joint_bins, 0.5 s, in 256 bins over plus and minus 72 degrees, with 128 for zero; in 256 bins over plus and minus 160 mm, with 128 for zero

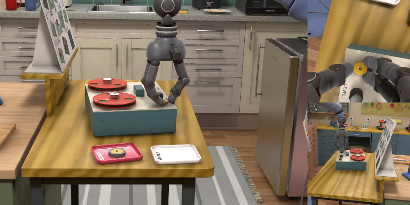R joints 122 16 -105 120 -70 24 164, 581 57 104, -1 0 -100, 87 49 -1, 14, tips 0 -20 176, 15 17 178, -15 17 178. Torso joints 546. Base. Camera 355 1443 512, 18 -94 -29, -98 -19 2

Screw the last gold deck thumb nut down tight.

133 127 122 128 134 130 59 37 128 127 128 128 130 128 128 131 128 128 128 128 128
